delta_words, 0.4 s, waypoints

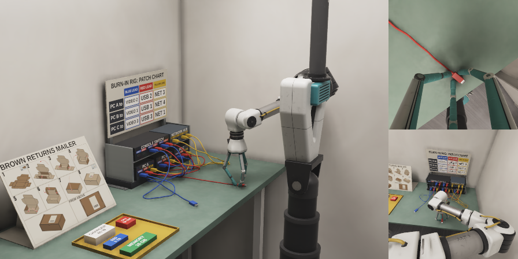R 187 768 2061, 4 100 -2, 98 -4 -19, 19, tips 0 -11 200, 18 10 200, -13 8 199. Base. Camera 781, 0 25 97, 100 0 0

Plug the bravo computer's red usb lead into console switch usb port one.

R right 0 ccw 1 close 19t500504500i483491498m514493499 B500499500
